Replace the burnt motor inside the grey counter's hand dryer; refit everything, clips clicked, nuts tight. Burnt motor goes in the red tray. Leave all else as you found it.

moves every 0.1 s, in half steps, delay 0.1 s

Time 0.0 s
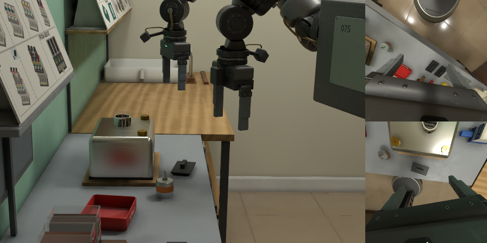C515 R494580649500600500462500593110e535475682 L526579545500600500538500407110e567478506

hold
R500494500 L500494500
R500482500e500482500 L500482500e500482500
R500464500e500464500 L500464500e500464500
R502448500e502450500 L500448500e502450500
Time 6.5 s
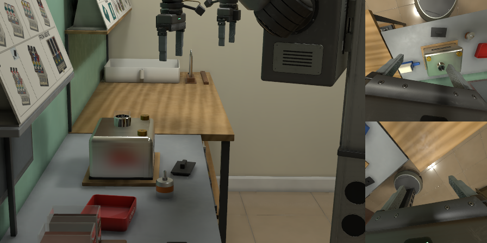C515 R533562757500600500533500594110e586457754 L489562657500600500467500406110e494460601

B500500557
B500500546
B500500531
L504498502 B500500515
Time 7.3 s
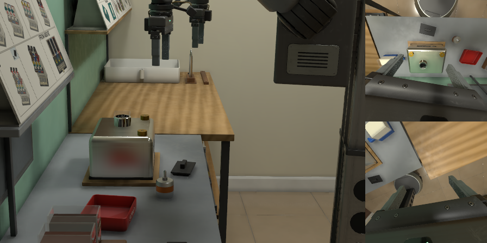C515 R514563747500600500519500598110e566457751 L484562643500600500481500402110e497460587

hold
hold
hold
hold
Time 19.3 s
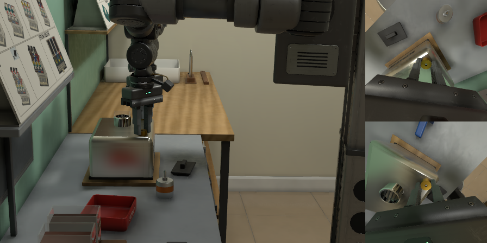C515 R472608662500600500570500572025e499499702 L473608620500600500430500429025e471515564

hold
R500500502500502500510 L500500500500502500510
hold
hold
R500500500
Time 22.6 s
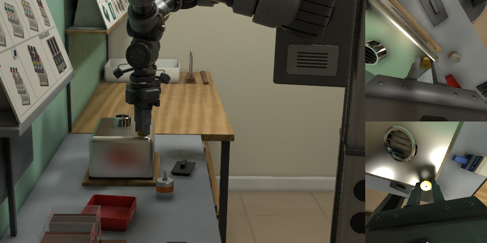C515 R472608662500600500447499585026e500513710 L473608620500600500553500415026e474498572

hold
hold
R500498498500472500500 L500500498500472500500
R500498498500424500500 L500500498500424500500
R500498498500386498500e498472488 L500500498500384500500
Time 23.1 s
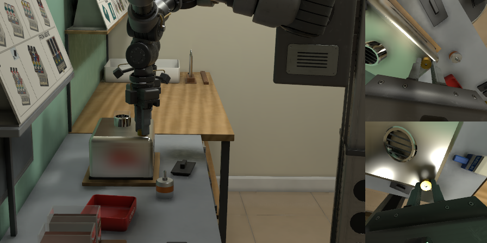C515 R472608662499600500438499578026e500512709 L473608620500600500562500421026e474500571

R500498498500370498500 L500500498500368500500
R500498498500366500500 L502500498500366500500
R500498498500366500500e500468488 L502500498500368500500
R502498498500366500500 L502500498500368500500
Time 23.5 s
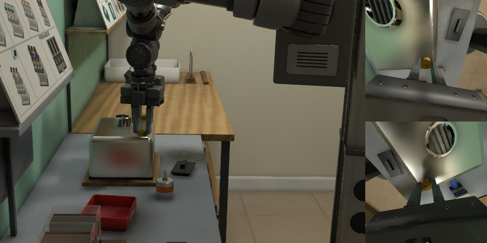C515 R472608662500600500400500503026e499506707 L473608620500600500600500497026e472505568

R502498498500368500500 L502500498500368500500
R502498498500366500500e501468480 L502500498500366500500e496524490
R502498498500366500500e500476486 L502500498500364500500
R502498498500366500500 L502500498500366500500
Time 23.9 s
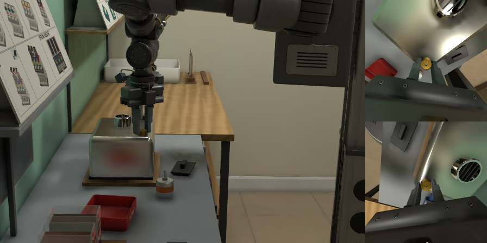C515 R472608662500600500435500424026e499501703 L472608620500600500566500575026e471510566

R502498498500366500500e500498498 L502500498500366500500e498518494
R502498498500366500500 L502500498500366500500e500502500
R502498498500366500500e500504504 L504500498500366500500
R502498500500366500500e500502502 L504500500500368500500e500500500
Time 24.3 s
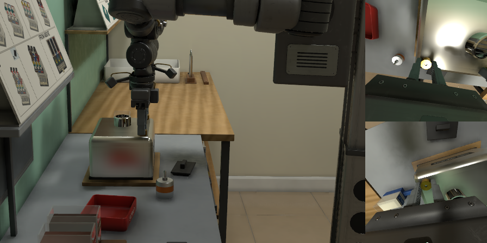C515 R471608662500600500519500402026e499500702 L472607620500600500481500598026e471512565

R502498500500366500500e500506506 L502500500500366500500e502504500
R502498500500366500500e500502502 L502500500500366500500e500498502
R502498500500368500500e500500500 L502500500500366500500e500498500
R502498500500366500500e500502502 L502500500500366500500
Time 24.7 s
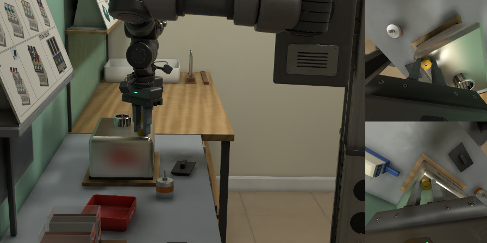C515 R472608662500600500589500454026e499500703 L472607620500600500411500546026e471512565

R502498500500368502500 L502500500500368500500e500498500
R502498500500366502500e500500500 L502500500500366500500
R502498500500366500500 L502500500500366500500e500510498
R500498500500392500500 L502500500500392500500e500508498
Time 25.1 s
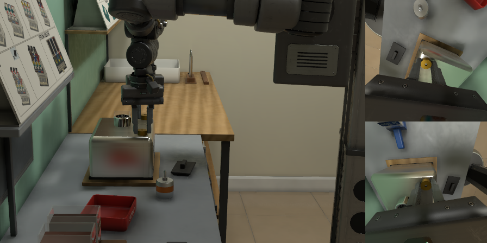C515 R472608662500600500591500540026e499500702 L473607620500600500408500460026e471514564

R500498500500442500500 L502500500500442500500
hold
R500498500500498500500 L502500500500498500500
hold
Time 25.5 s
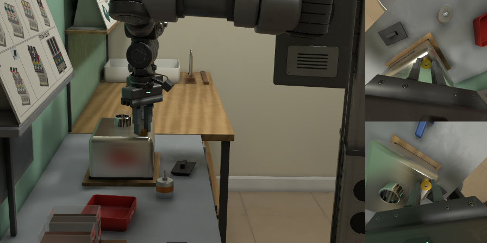C515 R472608662500600500570500571026e500498701 L473607620500600500429500429026e471514564

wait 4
R500496500
hold
hold
R500496500500500500510 L502500500500500500510
R500496500500500500509 L502500500500500500509
hold
L500500500
